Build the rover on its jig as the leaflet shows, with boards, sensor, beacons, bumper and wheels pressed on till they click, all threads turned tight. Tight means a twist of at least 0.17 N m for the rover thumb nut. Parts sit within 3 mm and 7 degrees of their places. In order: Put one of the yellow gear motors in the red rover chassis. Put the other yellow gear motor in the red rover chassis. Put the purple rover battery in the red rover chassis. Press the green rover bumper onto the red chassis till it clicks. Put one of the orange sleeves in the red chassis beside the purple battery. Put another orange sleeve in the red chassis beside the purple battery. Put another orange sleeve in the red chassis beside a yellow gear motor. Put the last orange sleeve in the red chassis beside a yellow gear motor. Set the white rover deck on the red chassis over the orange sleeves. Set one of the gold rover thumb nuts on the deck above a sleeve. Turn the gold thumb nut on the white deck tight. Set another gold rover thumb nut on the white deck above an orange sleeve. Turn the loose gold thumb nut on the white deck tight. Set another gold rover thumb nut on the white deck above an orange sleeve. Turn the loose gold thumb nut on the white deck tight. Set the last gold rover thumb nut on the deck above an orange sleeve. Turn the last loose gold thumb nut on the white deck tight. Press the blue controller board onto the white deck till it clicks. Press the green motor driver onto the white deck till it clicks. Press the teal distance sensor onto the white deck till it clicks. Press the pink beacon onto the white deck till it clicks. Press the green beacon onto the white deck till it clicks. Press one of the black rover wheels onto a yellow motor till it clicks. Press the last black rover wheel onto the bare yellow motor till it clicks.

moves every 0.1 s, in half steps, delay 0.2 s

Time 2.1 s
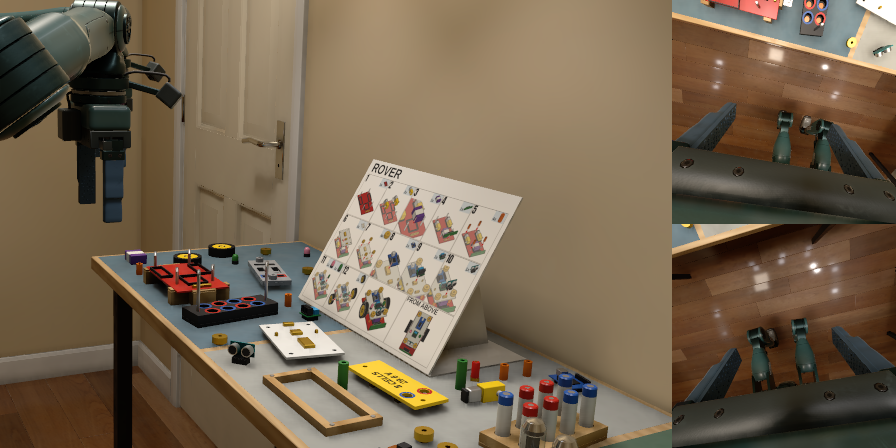C512 R431558507500600500549500413110e431515432 L413555592499600500548500412110e339514591

hold
L499502502
L493506502499496502500
L485516506496490502500e489514517
L477526509493484502500e482526529
L467536515492480504500e475536537
L458542517491474505500e467546543
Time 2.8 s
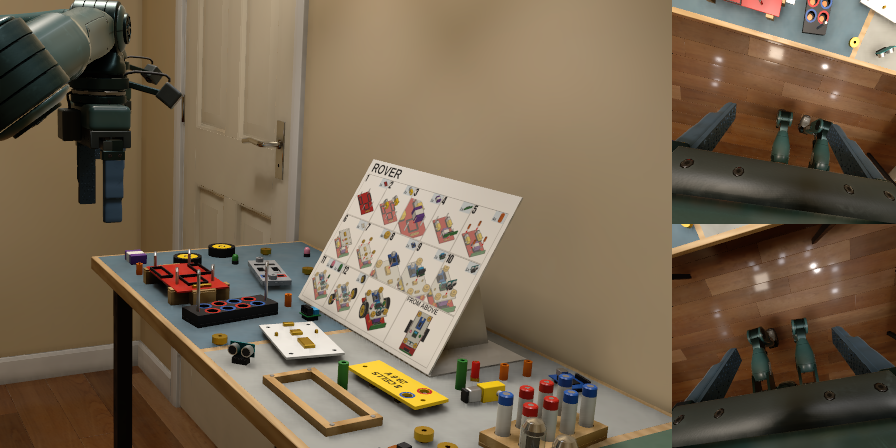C512 R431558506500600500549500413110e431515432 L411556592499600499551500414110e338515593

L448546519491466505500e459554547
L440548523492462506500e449560546
L431550524492458506500e439566543
L426550524493452505500e430570538
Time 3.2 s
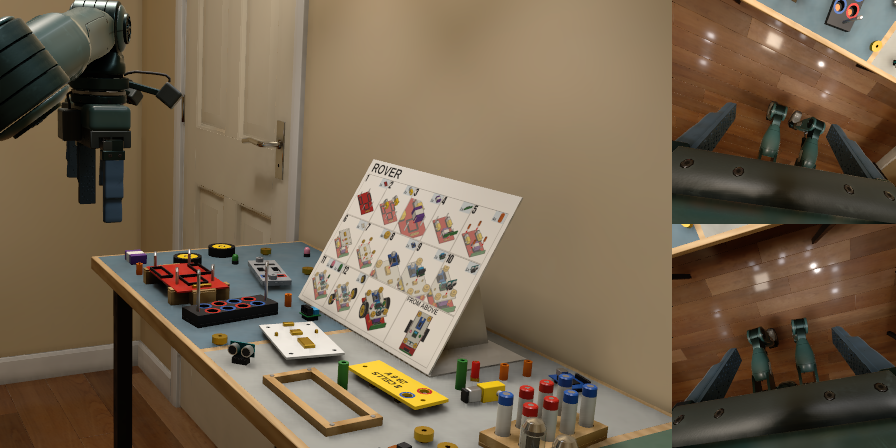C512 R431558507500600500549500413110e431515432 L401567596496600491570496428110e328528604

L419548526498448506500e423570530
L415544528502446504500e417572522
L413540527503444503500e415568513
L414536525506442502500e411560502
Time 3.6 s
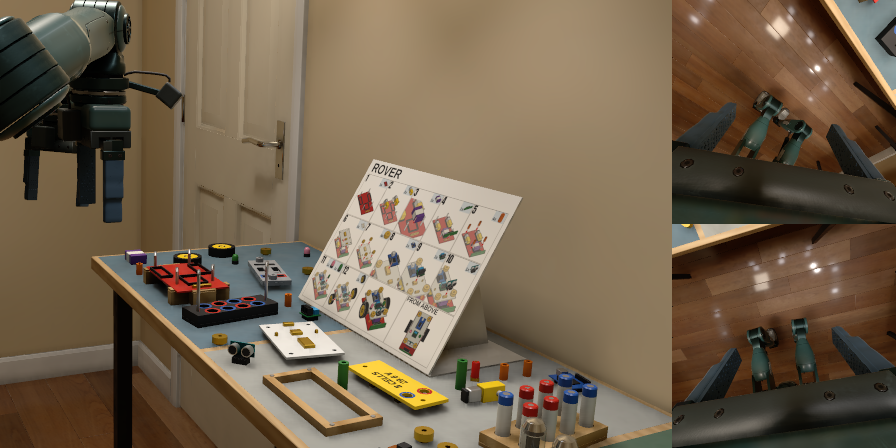C512 R431558507500600500549500413110e431515432 L384577602497599487591498458110e311544611

L416530524507444504500e417552494
L419526519507446504500e422546488
L428522516509452502500
L436516512510458503500
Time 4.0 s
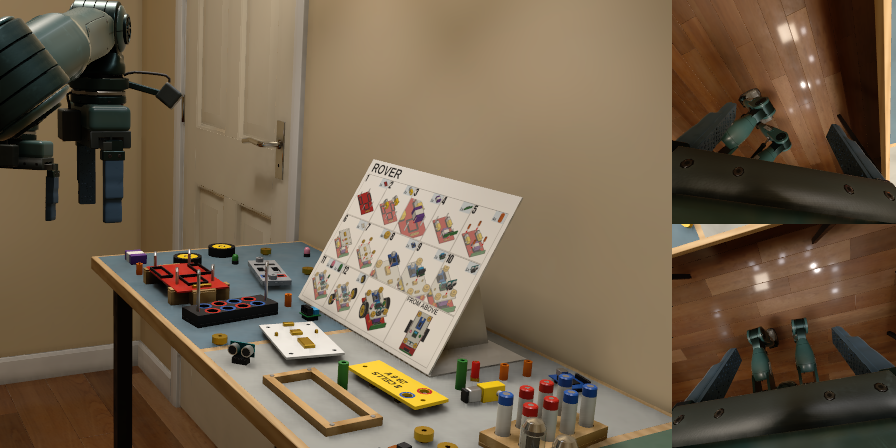C512 R431558507500600500549500413110e431515432 L366584607500600491600500499110e293555610

L447510511509466502500
L461508507507474501500
L475504502504482501500
L489502501
